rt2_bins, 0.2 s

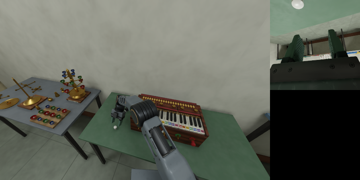R 466 337 118, -48 21 -85, -41 -91 1, 54. Base. Camera 26 171 792, 78 4 -62, 5 -100 0

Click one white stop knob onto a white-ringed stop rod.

0 134 141 107 139 146 120 109 128 128 128
